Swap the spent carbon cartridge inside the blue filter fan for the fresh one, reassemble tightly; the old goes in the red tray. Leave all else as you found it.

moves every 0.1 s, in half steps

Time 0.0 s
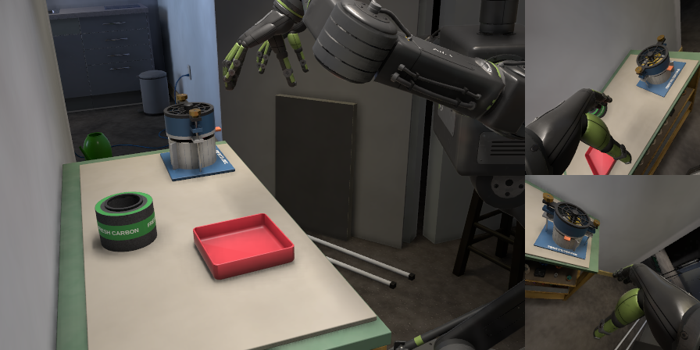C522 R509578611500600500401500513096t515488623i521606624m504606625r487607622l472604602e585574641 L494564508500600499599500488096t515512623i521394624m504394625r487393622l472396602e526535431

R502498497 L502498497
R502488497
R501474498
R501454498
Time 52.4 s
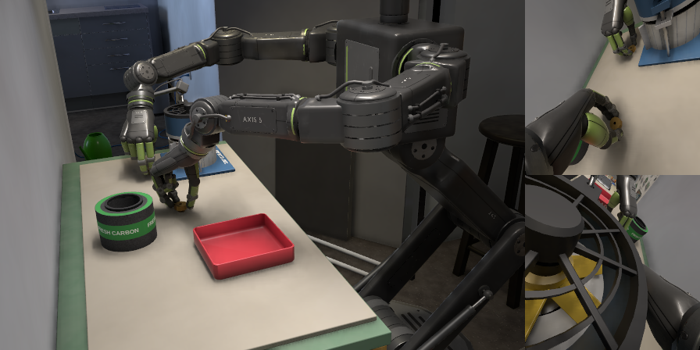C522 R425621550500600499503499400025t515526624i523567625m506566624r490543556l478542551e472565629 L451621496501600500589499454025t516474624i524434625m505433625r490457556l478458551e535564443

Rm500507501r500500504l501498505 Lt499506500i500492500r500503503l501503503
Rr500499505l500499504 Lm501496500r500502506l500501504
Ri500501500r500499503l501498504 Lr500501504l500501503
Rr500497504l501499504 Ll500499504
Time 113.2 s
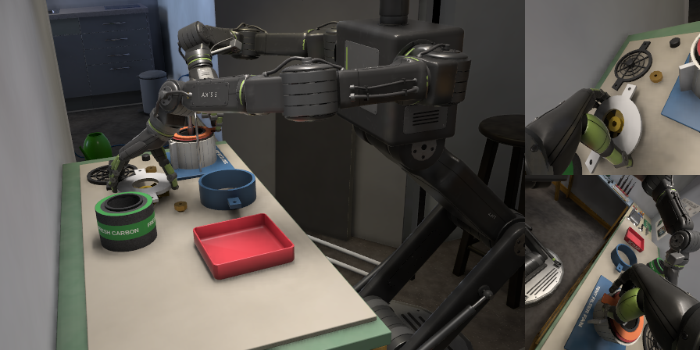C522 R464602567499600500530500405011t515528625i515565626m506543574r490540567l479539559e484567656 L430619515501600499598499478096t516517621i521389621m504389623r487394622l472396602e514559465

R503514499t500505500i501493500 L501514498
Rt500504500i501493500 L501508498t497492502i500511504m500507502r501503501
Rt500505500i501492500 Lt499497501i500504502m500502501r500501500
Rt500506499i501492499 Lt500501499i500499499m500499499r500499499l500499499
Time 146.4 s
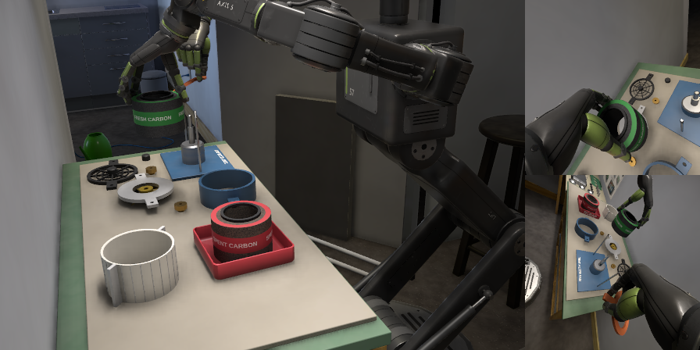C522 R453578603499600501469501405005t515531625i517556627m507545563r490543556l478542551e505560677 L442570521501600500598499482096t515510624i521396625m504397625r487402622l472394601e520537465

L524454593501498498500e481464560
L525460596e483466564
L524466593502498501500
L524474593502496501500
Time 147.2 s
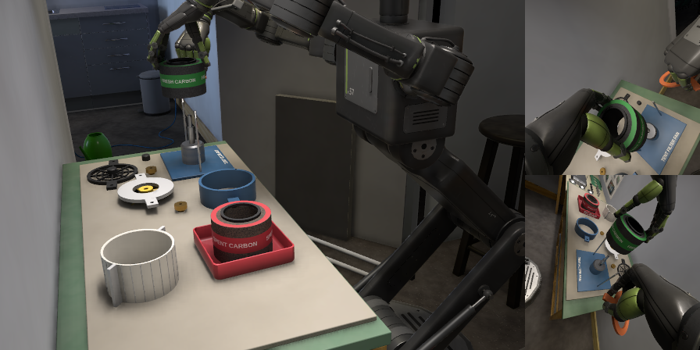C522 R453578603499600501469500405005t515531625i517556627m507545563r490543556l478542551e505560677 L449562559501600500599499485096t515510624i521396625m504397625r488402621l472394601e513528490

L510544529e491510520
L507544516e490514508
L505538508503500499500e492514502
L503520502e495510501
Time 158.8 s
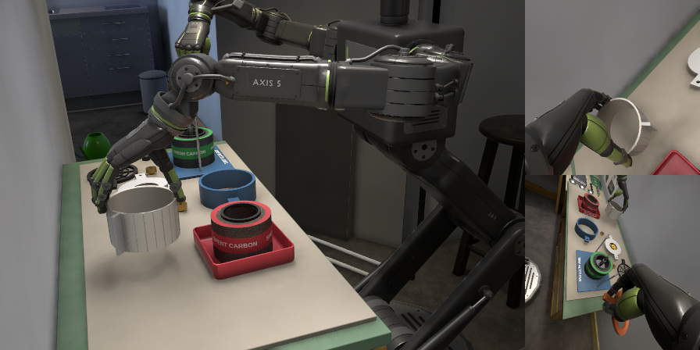C522 R453578603499600501469501405005t515531625i517556627m507545563r490543556l478542551e505560677 L445594448500600500600500505096t515516621i521393624m504394625r487398622l472399604e544552438

L506446599
L506446599500504500500e483464518
L508448600501506498500t498488502r501503501e481464521
L508448600e479466524
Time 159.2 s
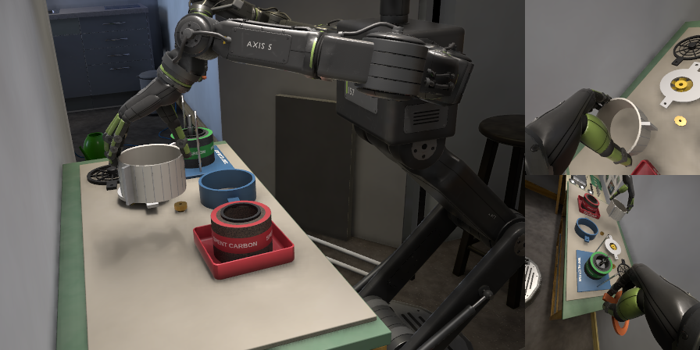C522 R453578603499600501469501405005t515531625i517556627m507545563r490543556l478542551e505560677 L446583469500600500600500501096t515515622i521392623m504394625r488398622l472399604e541545441

L508450600502504501500e474466529
L506450599502504501500e473464533
L506452599501506498500t497491502i500513504m501508501e469466537
L508454600501506498500e468466542
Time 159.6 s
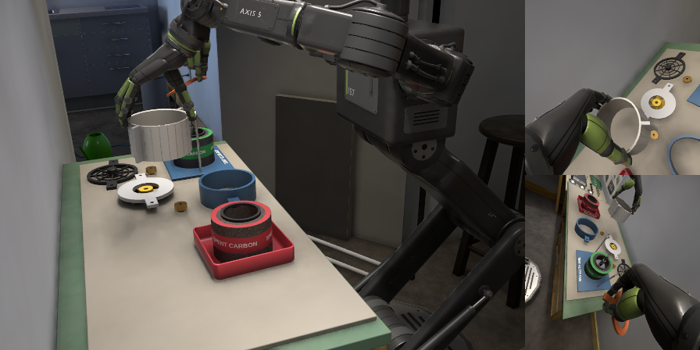C522 R453578603499600501469500405005t515531625i517556627m507545563r490543556l478542551e505560677 L447573491500600500600500498096t515515622i522392623m504394625r488398622l472399604e535538448

L507456602502504501500e469466544
L509458603502504501500e469468549
L509458603502504501500e467466555
L507462602502504501500t499489502i499510503m500506501r500502500
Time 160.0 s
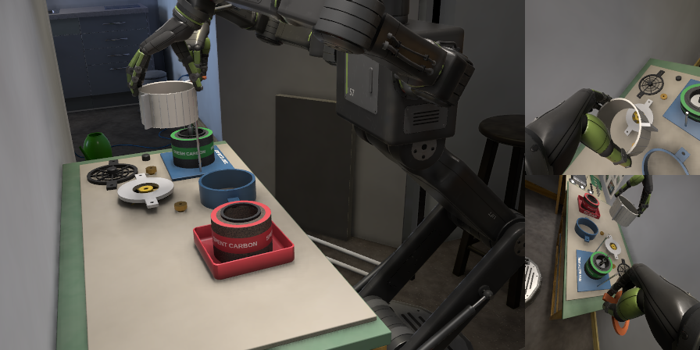C522 R453578603499600501469501405005t515531625i517556627m507545563r490543556l478542551e505560677 L448564514499600501600501495096t514516621i522393624m504394626r488398622l472399604e529530459

L508464605502506501500
L509470603
L509474603500504500500e472474572
L508480600500504500500t499491502i499512504m500507501r500504501e475476574
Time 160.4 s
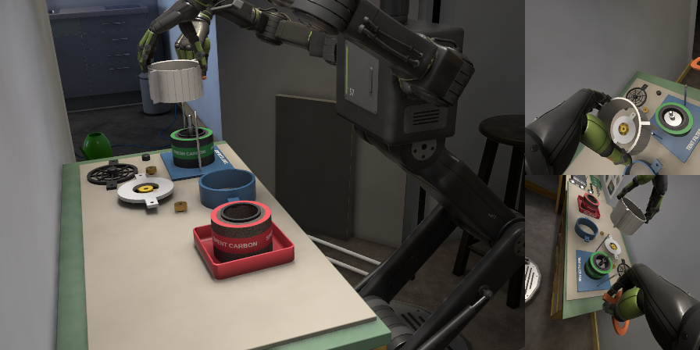C522 R453578603499600501469501405005t515531625i517556627m507545563r490543556l478542551e505560677 L449558537499600501600501492096t515515622i522392623m504393626r488398622l472399604e522525473

L509490596502504501500e477484570
L506500587502504501500e478492564
L505510577502504501500e480498558
L506522564
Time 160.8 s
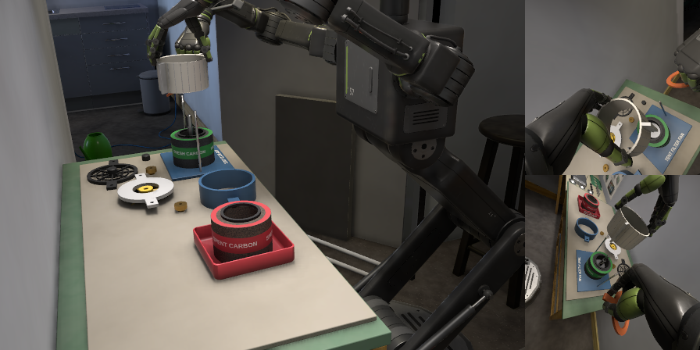C522 R453578603499600501469500405005t515531625i517556627m507545563r490543556l478542551e505560677 L449559555499600501599501489096t515516621i521393624m504395626r488399622l472399604e518522487

L506534552500504500500
L505546538
L504554528502502501500
L505552515
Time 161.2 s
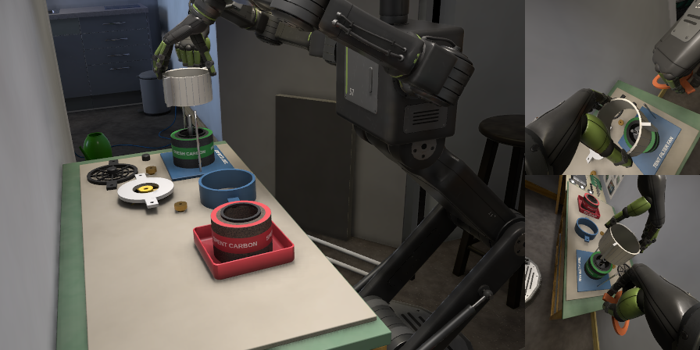C522 R453578603499600501469501405005t515531625i517556627m507545563r490543556l478542551e504560677 L450570563499600502599501487096t515516621i521393624m504395626r488399622l472399604e514526492

L504542505502502501500
L503522499
Lt497489502i499510503m501505500r500502500
L503498499
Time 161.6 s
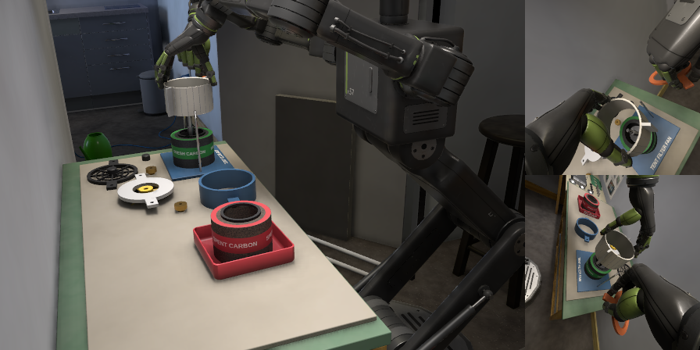C522 R453578603499600501469501405005t515531625i517556627m507545563r490543556l478542551e504560677 L450575564499600502599501487096t515516621i521393624m504395626r488399622l472399604e513528491

hold
hold
hold
L502496497
L503496495
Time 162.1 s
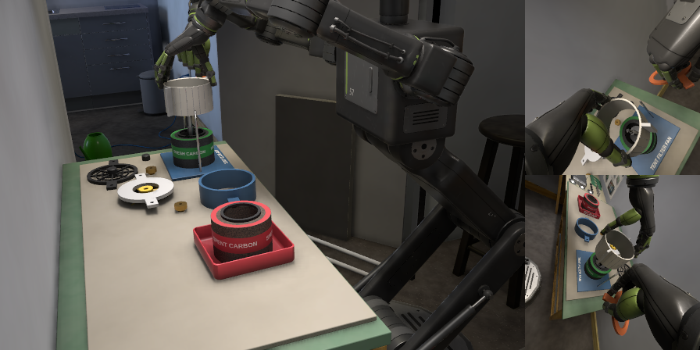C522 R453578603499600501469500405005t515531625i517556627m507545563r490543556l478542551e504560677 L450575564499600502599501487096t514516621i521393624m504395625r487399622l472399604e513528491

hold
Lt500490502i499511503m501506501r500503501
L503498499
hold
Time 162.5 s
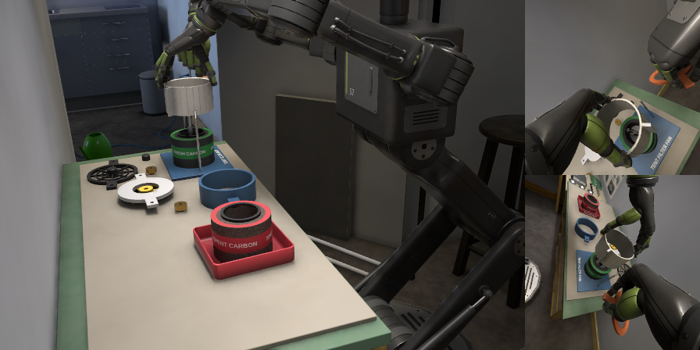C522 R453578603499600501469500405005t515531625i517556627m507545563r490543556l478542551e504560677 L450575563499600502599501487096t515517621i521394624m504395626r487399622l472399604e513528491

L501506498
L500518496e499502502
L501534494
L501548494
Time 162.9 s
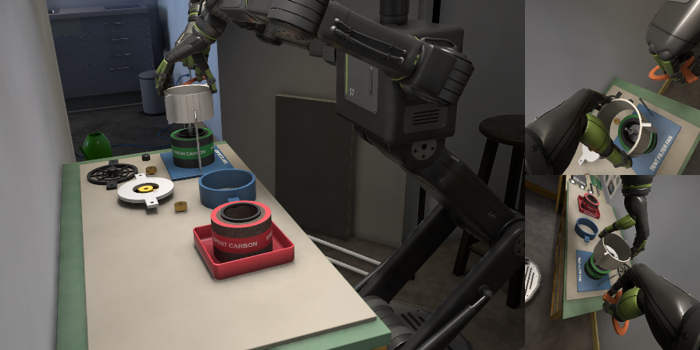C522 R453578603499600501469500405005t515531625i517556627m507545563r490543556l478542551e504560677 L449580563499600502599501487096t515517621i521394624m504396626r487400622l472399604e512529491

L501552498
L503542499
L504530500t499488503i499509503r501501500
L504522498
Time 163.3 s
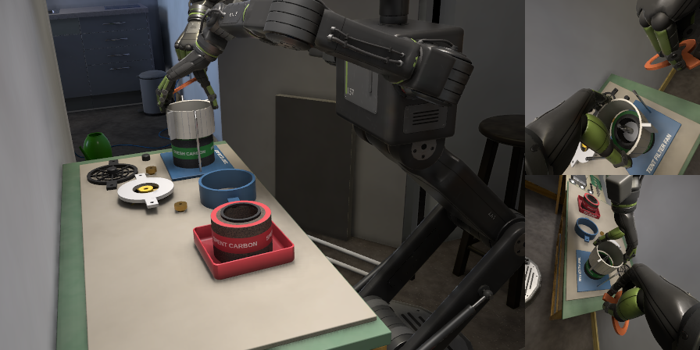C522 R453578603499600501469500405005t515531625i517556627m507545563r490543556l478542551e504560677 L449589563499600502599501487096t515517621i521394624m504396626r488399622l472399604e510534490

L504526498500498500500
L504536498
L503544499e492516505
L503548499e492518505
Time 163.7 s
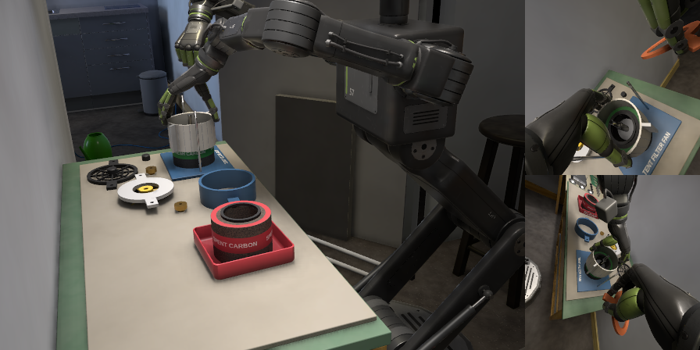C522 R453578603499600501469500405005t515531625i517556627m507545563r490543556l478542551e504560677 L449598563499600502599501487096t515517621i521394624m504395626r488399622l472399604e509537490

L503546499e491522504
L503542499e492522502
L501532498e494518503
L502522497e496512502
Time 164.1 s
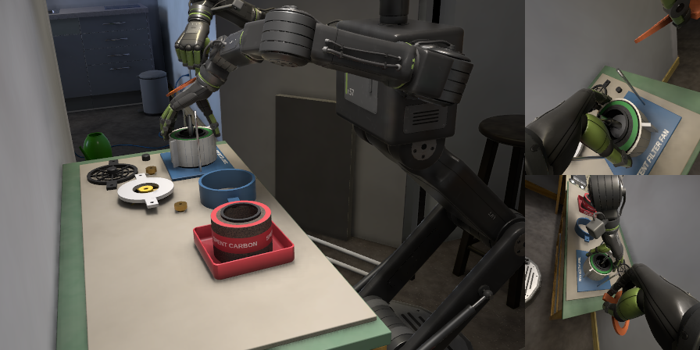C522 R453578603499600501469501405005t515531625i517556627m507545563r490543556l478542551e504560677 L449606563499600502599501487096t515517621i521394624m504395626r488399622l472399604e508541490

L504512498
hold
hold
hold
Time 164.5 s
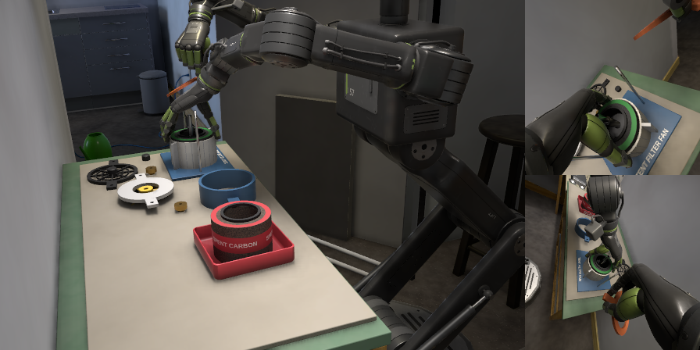C522 R453578603499600501469500405005t515531625i517556627m507545563r490543556l478542551e504560677 L450607563499600502599501487096t515517621i521394624m504395626r488399622l472399604e507542490

hold
Lt499492502i499507502m500504500
Lt500497501i500502501m500501500r500501500
Lt500501500i500499500m500499500r500499500l500499499
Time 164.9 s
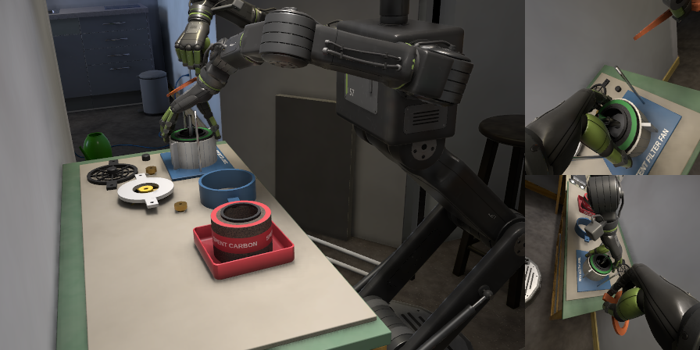C522 R453578603499600501469500405005t515531625i517556627m507545563r490543556l478542551e504560677 L450607563499600502599501487096t515517621i521393624m504395626r488399622l472399604e507542490

Lt500503498i500497498m500497498r500496500l500497498
Lt500504497i500495497m500495497r500495500l500494497
Lt500508494i500488492m500488493r500487494l500489493
Lt498505496i500490494l500490493
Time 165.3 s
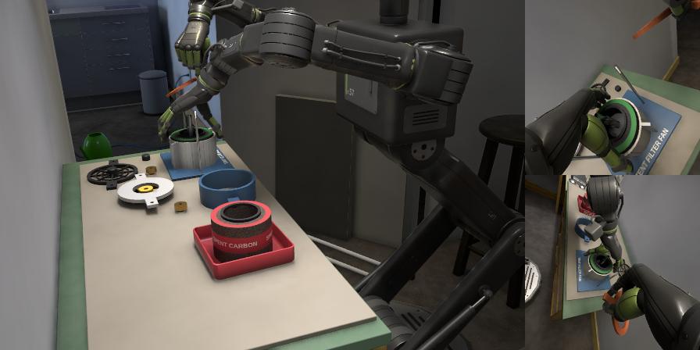C522 R453578603499600501469501405005t515531625i517556627m507545563r490543556l478542551e504560677 L450608563499600502599501487096t515525616i522384618m504385620r488389619l472390598e507542490

Lt500502498i500495496m500493496r500490494l500493495
L501496498r500494497l500496497
hold
L503494499l500498498
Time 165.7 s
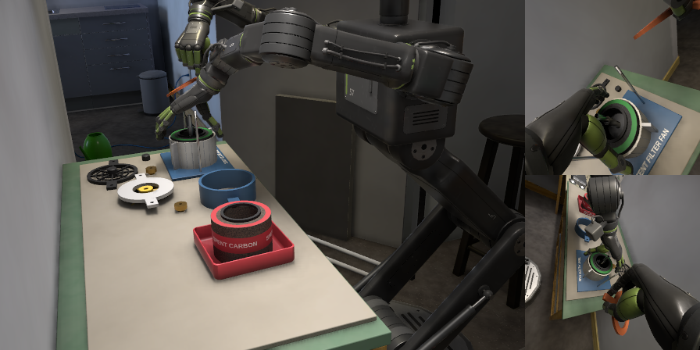C522 R453578603499600501469500405005t515531625i517556627m507545563r490543556l478542551e504560677 L449608563499600502599501487096t515525615i522382616m504381618r488381615l472385594e507542490

L503482499
L503464499t500504497i500496497m500496496r500496496l499496496
L502442497
R504494498 L500422493500502500500t500504498
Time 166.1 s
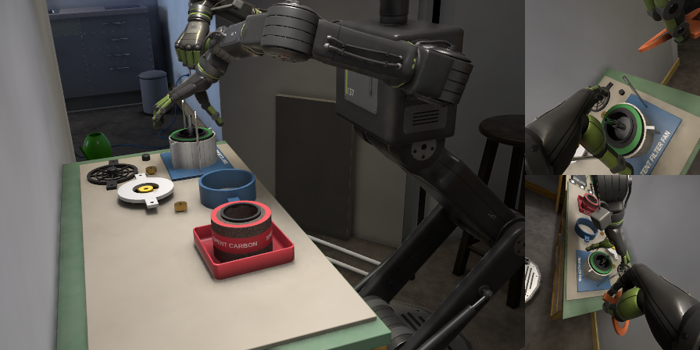C522 R453578603499600501469501405005t515531625i517556627m507545563r490543556l478542551e504560677 L449599562499600502599501487096t515528613i522378613m504378614r488377611l471381590e508539490

R504482489500496500500 L494410483m500499500l500499499e517462491
R507468476500490500500 L490410471498504499500e519462488
R511464451500482500500 L484426453
R516466426500476500500 L477448437500502500500
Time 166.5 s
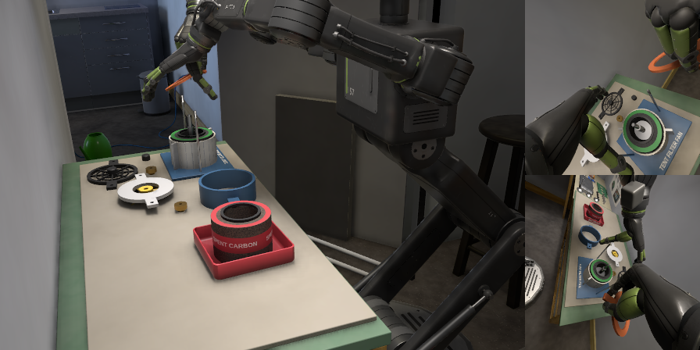C522 R455572596499600501479500402005t515531625i517556627m507545563r490543556l478542551e500558673 L446582555500600501599500485096t515529613i522378613m504377615r488377611l471381590e512532486

R518472411500472500500 L468472421499502502500
R522478404500470500500 L463492409497504501500
R522490404500470500500 L462510403
R522504408497472501500 L463526406500502500500e508528456
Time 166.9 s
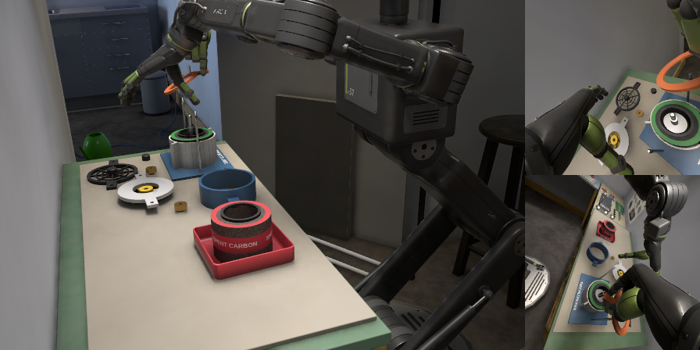C522 R459569576499600501501501400005t515531625i517557627m507545563r490543556l478542551e487555660 L438582536500600500599500483096t515529613i522378613m504377615r488377611l471381590e514535476

R519524425497474501500 L464542411499504502500
R515538444500478500500 L469554419497504501500
R509542468500484500500e486512480 L475570432
R505534487498488499500 L479580446497502501500
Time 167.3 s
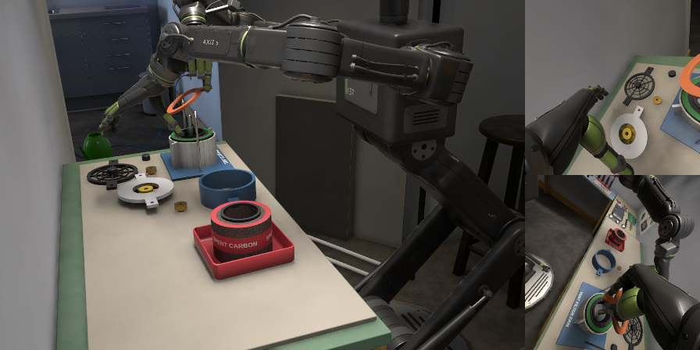C522 R461577565499600500516500401005t515531625i517557627m507545563r490543556l478542551e482557652 L431595519500600499598500480096t515529613i522378613m504377615r488377611l471381590e515544468

R504518498 L486588461
R503504499 L493588477499502502500e496544491
R503498499499500502500 L498570487500502500500
L501546494500502500500
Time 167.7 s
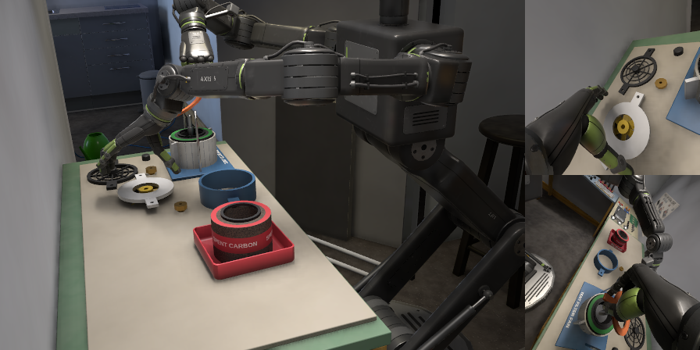C522 R461579565499600500517500402005t515531625i517557627m507545563r490543556l478542551e482558652 L429612515500600498598499479096t515529613i522378613m504377615r488377611l471381590e515553465

L503522499
hold
hold
hold
